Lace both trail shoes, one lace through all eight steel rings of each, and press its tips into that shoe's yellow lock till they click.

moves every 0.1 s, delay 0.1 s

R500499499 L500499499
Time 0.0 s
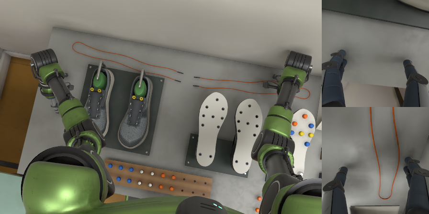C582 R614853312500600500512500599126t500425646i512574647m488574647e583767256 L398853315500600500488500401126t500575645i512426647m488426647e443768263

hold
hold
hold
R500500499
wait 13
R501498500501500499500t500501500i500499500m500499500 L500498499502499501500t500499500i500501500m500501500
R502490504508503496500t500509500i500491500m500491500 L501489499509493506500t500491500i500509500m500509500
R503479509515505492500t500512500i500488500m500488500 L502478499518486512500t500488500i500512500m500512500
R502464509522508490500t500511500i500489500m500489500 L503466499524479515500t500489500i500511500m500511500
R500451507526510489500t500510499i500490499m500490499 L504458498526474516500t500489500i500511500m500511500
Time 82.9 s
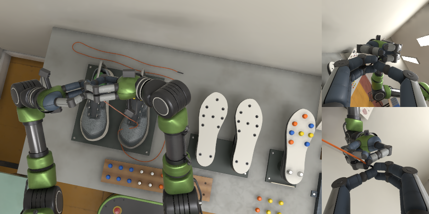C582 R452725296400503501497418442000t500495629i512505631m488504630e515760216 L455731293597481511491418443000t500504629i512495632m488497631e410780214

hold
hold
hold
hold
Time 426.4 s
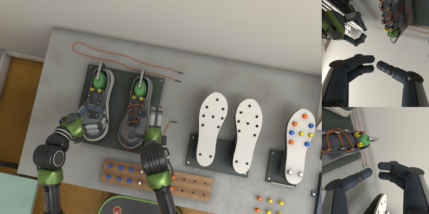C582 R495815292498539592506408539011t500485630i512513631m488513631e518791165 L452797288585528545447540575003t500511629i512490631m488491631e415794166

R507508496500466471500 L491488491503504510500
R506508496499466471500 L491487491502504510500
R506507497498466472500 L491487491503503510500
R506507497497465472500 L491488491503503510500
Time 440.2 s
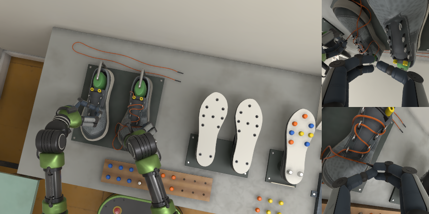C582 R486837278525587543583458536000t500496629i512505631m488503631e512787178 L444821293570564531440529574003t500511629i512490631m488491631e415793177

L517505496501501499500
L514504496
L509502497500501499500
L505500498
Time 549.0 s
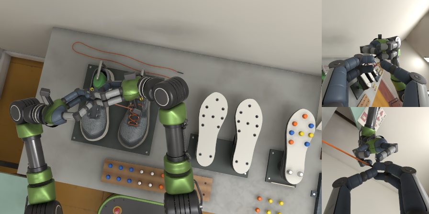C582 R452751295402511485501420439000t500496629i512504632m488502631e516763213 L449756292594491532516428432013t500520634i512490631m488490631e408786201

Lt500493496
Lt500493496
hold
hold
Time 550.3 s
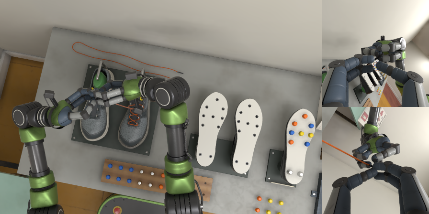C582 R453751296402511485501421439000t500496629i512504632m488502631e516763213 L455756294591495540525430433002t500509627i512490631m488490631e410787199

Ri500495497m500496498 Lt500498503
Li500505500m500505500
Lt500502501i500501499m500502499
Lt500499500i500503498m500503498
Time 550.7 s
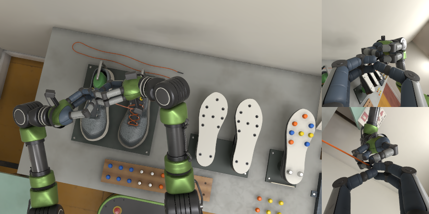C582 R453751296402511485501421439000t500496629i512504632m488502631e516763213 L455756294591495540525430433000t500505627i512494631m488494631e410787199

Li500504498m500504498
hold
Li500502499m500502499
Lm500502499
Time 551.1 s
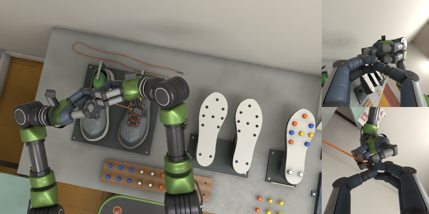C582 R453751295402511485501421439000t500496629i512504632m488502631e516763213 L455756294591495540525430433000t500504627i512495630m488496630e410787199

hold
hold
L501499499
hold
hold
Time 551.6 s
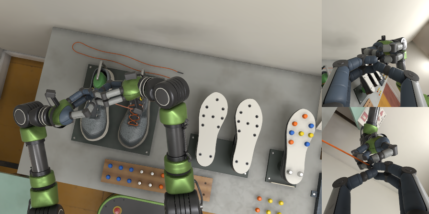C582 R453751295402511485501420439000t500496629i512504632m488502631e516763213 L455756294591495540525430433000t500504627i512495630m488496630e410787199

Li500502499
hold
L502498498t500501501i500500499m500500499
L503497498t500505502i500497500m500497500
Lt500508503i500495501m500494501
Li500495501m500495500
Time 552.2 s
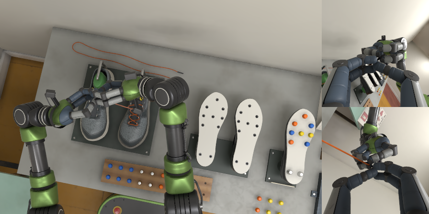C582 R453751295402511485501420439000t500496629i512504632m488502631e516763213 L455756294591495540525430434000t500504626i512494630m488494630e410787199

Lt500509504
Lt500509504
Lt500509504m500499500
Lt500508504
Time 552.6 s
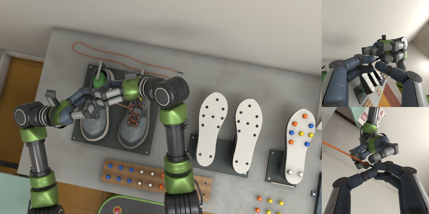C582 R453750295402511485501421439000t500496629i512505632m488502631e516763213 L455756294591495540525430433003t500510628i512490631m488490630e411787199

Lt500507504
L500497499
L495497497
L489497494
L483498491
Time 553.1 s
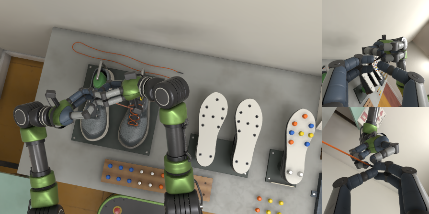C582 R453750295402511485501420439000t500496629i512505632m488502631e516763213 L454756294591495540525430433007t500514630i512489631m488490630e410788198

L482499491
L487500493t500499500
Rt500503498i500495497m500497498 Lt500496498
Lt500495498
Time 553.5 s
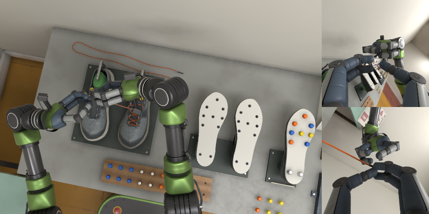C582 R452751295402511485501420439000t500496630i512504632m488502631e516763213 L449756291591495540525430433010t500516632i512489631m488490630e409788197

Lt500496498
hold
hold
L505499501501503499500
L510498503501506497500
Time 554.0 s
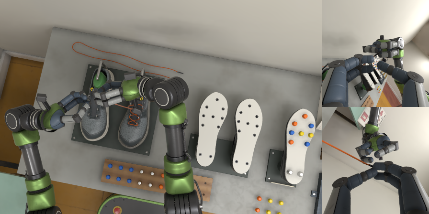C582 R452751295402511485501420439000t500496629i512504632m488502631e516763213 L449756291591495540525430433005t500512630i512489631m488490630e409788197

L514498505501507496500
L516498506501506496500
L515498504501504498500
L513497503
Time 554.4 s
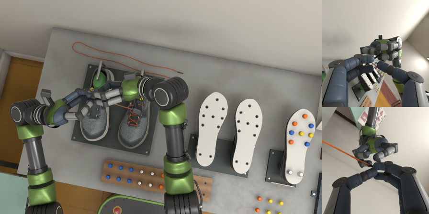C582 R452751295402511485501420439000t500496629i512504632m488502631e516763213 L453755293594490533517430431005t500511629i512489631m488490630e410786202

L510498501
hold
L505499500t500498502i500505500m500505500
Rt500504498
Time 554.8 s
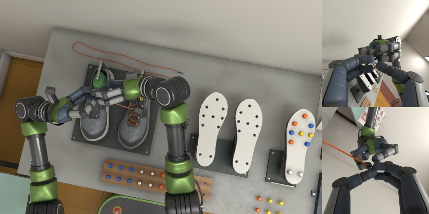C582 R453751296402511485500421439000t500495629i512504631m488502631e516763213 L455755294594489532516430430003t500509627i512489631m488490630e410786203

Rm500497498 Lt500498503i500505500m500505500
Lt500501503i500501500m500501500
Lt500501502i500502499m500501499
Lt500499500i500504498m500503498
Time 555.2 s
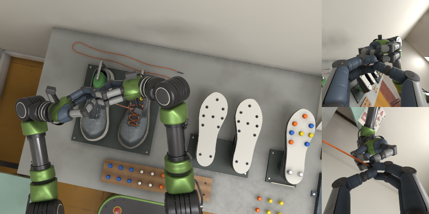C582 R453751296402511485501421439000t500495629i512504631m488502631e516763213 L455755294594490532516430430000t500505627i512494631m488494631e410786203

hold
hold
hold
L501499499t500501501i500502499
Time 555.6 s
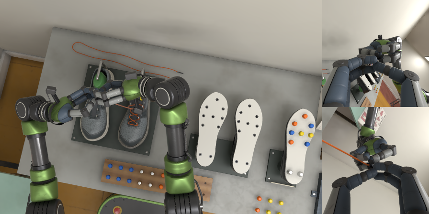C582 R453751295402511485501421439000t500495629i512504631m488502631e516763213 L455755294594490532516430430000t500504626i512495630m488495630e410786203

hold
hold
Lt500500501i500503499m500502499
hold
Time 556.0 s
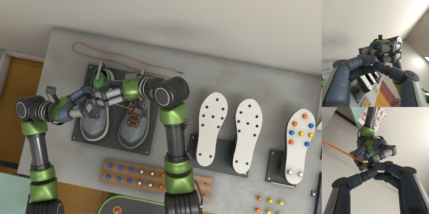C582 R453751295402511485501421439000t500495629i512504631m488502631e516763213 L455755294594490532516430430000t500504626i512495630m488495630e410786203

Lt500501501i500501499m500501499
L503498499t500504502i500497500m500497500
Lt500507503i500494501m500495501
Lt500508503m500495501
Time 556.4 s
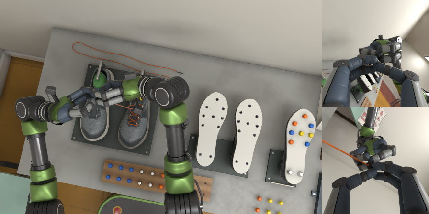C582 R453751295402511485501420439000t500495629i512504632m488502631e516763213 L455755294594490532516430430000t500504626i512494630m488494630e410785203

L503498498t500509504
Lt500510505
Lt500510505
Lt500511506
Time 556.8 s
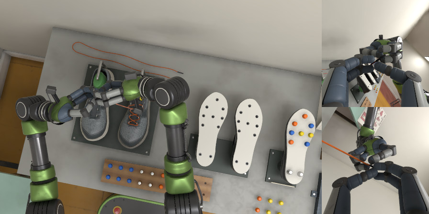C582 R453750295402511485501420439000t500496629i512505631m488502631e516763213 L455755294594490532516430430000t500507626i512490631m488490631e410786203

Lt500510506
hold
L497497498t500507504
L490498496
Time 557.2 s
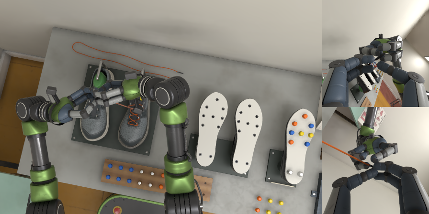C582 R453750296402511485501421439000t500496629i512505631m488502631e516763213 L455756294594490532516430430005t500512629i512490631m488490631e410786203

L484499494t500506504
L481499493t500504503
Rt500504498 L485500494t500501501
Lt500495498
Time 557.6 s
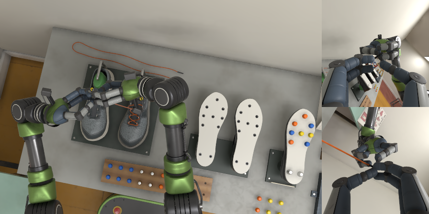C582 R452751295402511485501420439000t500496629i512504632m488502631e516763213 L450755292594490532516430430011t500518633i512490631m488490631e408786202

Rt500503499i500496498m500498499 Lt500494497
hold
Lt500497498
hold
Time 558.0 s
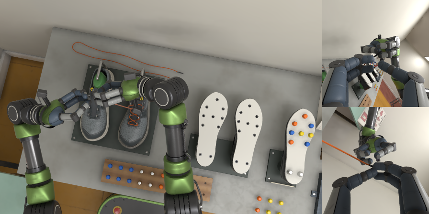C582 R452751295402511485501420439000t500496630i512504632m488502631e516763213 L449756292594490532516430430005t500512630i512490631m488490631e408786202

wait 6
R500496499
R499494499
R498491498
R498491498
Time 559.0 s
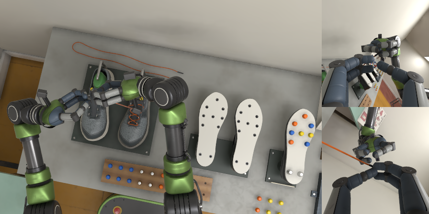C582 R452750295402511485501420439000t500496630i512504632m488502631e516763213 L449756292594490532516430430005t500512630i512490631m488490631e408786202

hold
hold
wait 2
R500497498
R500495498
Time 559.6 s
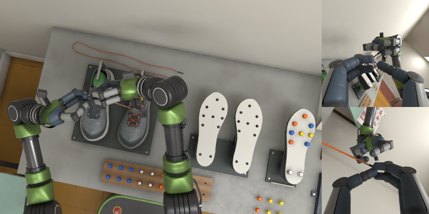C582 R451748295402511485501420439000t500496630i512504632m488502631e515763214 L449756292594490532516430430005t500512630i512490631m488490631e408786202

R499494499
R499494499
hold
R500497498t500504498i500495497m500497498
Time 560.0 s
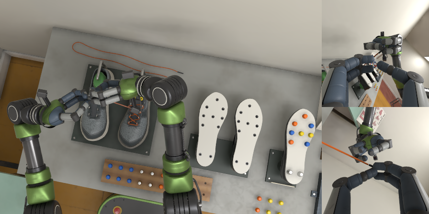C582 R451747295402511485501420439000t500496630i512504632m488502631e515762214 L449756292594490532516430430005t500512630i512490631m488490631e408786202

hold
Rm500496498
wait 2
R501501498
R502503498
R503505498
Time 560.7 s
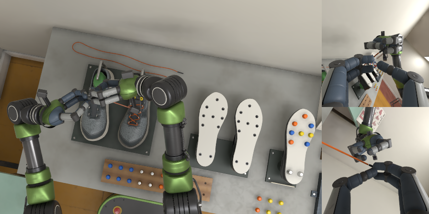C582 R451747295402511485501420439000t500496630i512504632m488502631e515762214 L449756292594490532516430430005t500512630i512490631m488490631e408786202

R503506498
R503507498t500503498i500496497m500498498
R503508499
R504507499
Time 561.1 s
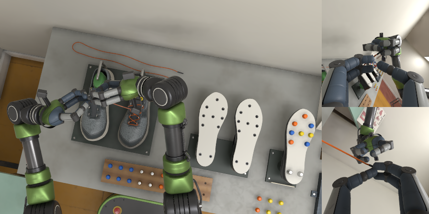C582 R452749295402511485501420439000t500496630i512504632m488502631e516763213 L449756292594490532516430430005t500512630i512490631m488490631e408786202

R504507499
R503504498
hold
hold
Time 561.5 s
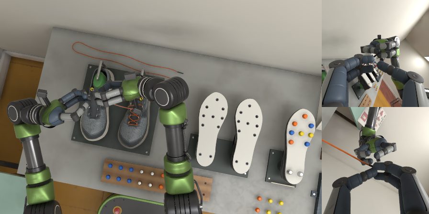C582 R453752295402511485501420439000t500496630i512504632m488502631e516764213 L449756292594490532516430430005t500512630i512490631m488490631e408786202

hold
hold
hold
hold
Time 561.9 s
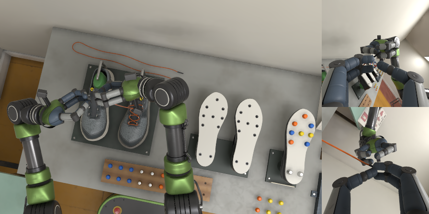C582 R453752295402511485501420439000t500496630i512504632m488502631e516764213 L449756292594490532516430430005t500512630i512490631m488490631e408786202

hold
hold
L506502498500495499500
L511505499499490499500
L515507500498487498500
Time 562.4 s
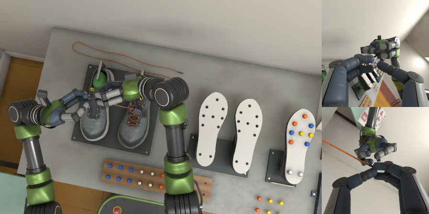C582 R452752295402511485501420439000t500496630i512504632m488502631e516764213 L450757292592489536519430431005t500512630i512490631m488490631e409787199

R501499498 L517506501498487498500
L516503502499491499500
L515501503
L510499503
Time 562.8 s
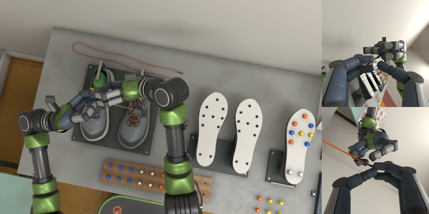C582 R453752295402511485501420439000t500496630i512504632m488502631e516764213 L455758293587489547526428435005t500512630i512490631m488490631e412789193

hold
hold
Lt500496500i500505500m500504500
Lt500495500m500505500
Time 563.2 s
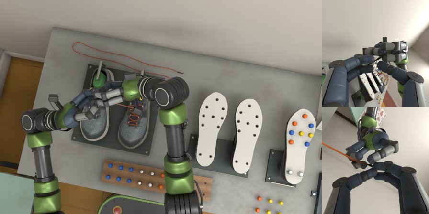C582 R453752295402511485501420439000t500496630i512504632m488502631e516764213 L456758294587489548526428435004t500511630i512490631m488490631e412789194

Lt500495500i500505500m500505500
Lt500495500i500506500m500505500
Lt500495500i500506500m500505500
Lt500495500m500505500
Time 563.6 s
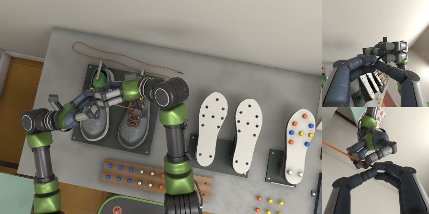C582 R453752295402511485501420439000t500496629i512504632m488502631e516764213 L456758294587489547526428435000t500506630i512496632m488496631e412789194

Lt500497498i500503498m500502499
Lt500494496i500505496m500504497
Li500506496m500505497
hold
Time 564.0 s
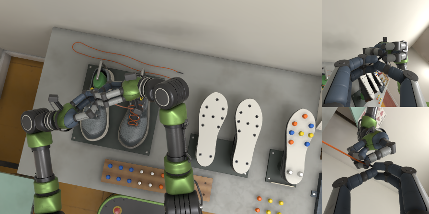C582 R453752295402511485501420439000t500496629i512504632m488502631e516764213 L456758294587489547526428435000t500504630i512496632m488497631e412789194

hold
hold
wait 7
Rm500498499
Rt500500499i500499498m500501499
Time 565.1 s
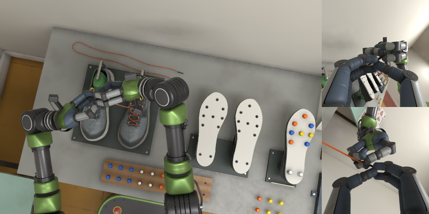C582 R453752295402511485501420439000t500496629i512504632m488502631e516764213 L456758294587489547526428435000t500504630i512496632m488498631e412789194

Rt500496500i500503499m500505500
Rt500494500i500505498m500507499
Rt500493501i500505499m500506500
Ri500504499 Lm500503498
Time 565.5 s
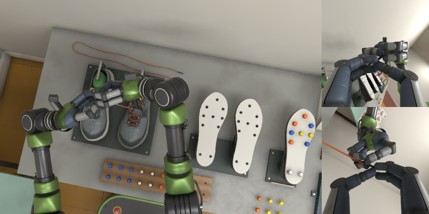C582 R453752295402511485501420439000t500491629i512508630m488508630e516764213 L456758294587489547526428435000t500504630i512496632m488498631e412789194

Ri500502500 Lt500496498i500504498
Lm500502499
Rt500498501
hold
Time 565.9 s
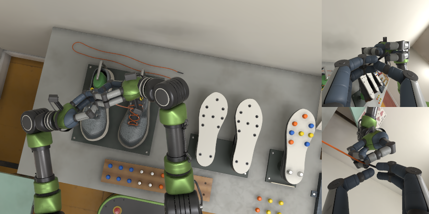C582 R453752295402511485501420439003t500490629i512510630m488510631e516764213 L456758294587489547526428435000t500505630i512496632m488497631e412789193

hold
hold
Lm500503498
Rt500498501
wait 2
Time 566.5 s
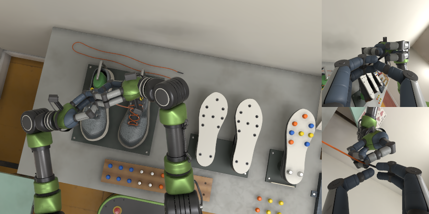C582 R453752295402511485501421439003t500489629i512510630m488510631e516764213 L456758294587489547526428435000t500504630i512496632m488497631e412789193

hold
hold
R499498498 Li500505497
R498497497
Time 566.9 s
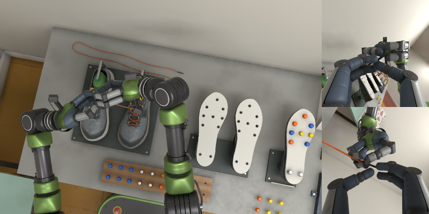C582 R453752295402511485501421439003t500489629i512510630m488510631e516764213 L456758294587489547526428435000t500504630i512496632m488497631e412789193

R498495497
R498495497t500499501
R499496497
R499497498
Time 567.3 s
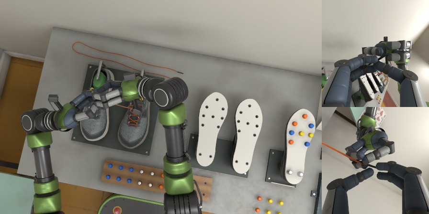C582 R452751295402511485501420439005t500488630i512510630m488510631e516764213 L456758294587489547526428435000t500504630i512496632m488497631e412789194

Rt500501500 Li500504498
Rt500502499
Rt500506499i500495500m500495500
R501499498
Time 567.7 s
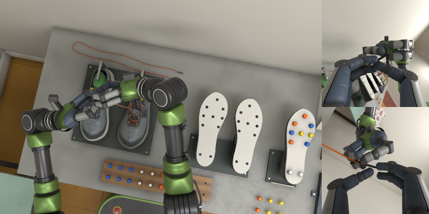C582 R451750295402511485501420439004t500489630i512510630m488510631e516764213 L456758294587489547526428435000t500505630i512496632m488497631e412789194

Rt500505500m500495500
Rt500502499i500499499m500499499
Rt500503498i500498499m500498499
hold
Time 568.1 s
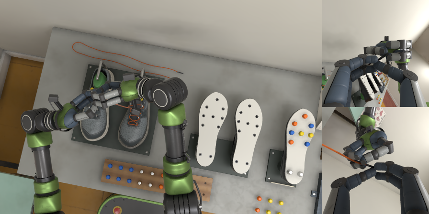C582 R452750295402511485501420439000t500494629i512506631m488505630e516764213 L456758294587489547526428435000t500504630i512496632m488497631e412789194

Rt500503498i500497499m500498499
hold
Rm500498499
hold
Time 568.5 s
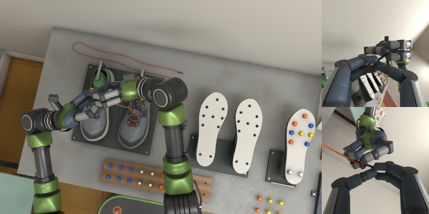C582 R452750295402511485501420439000t500495628i512505631m488504630e516764213 L456758294587489547526428435000t500505630i512496632m488497631e412789194

hold
hold
hold
hold
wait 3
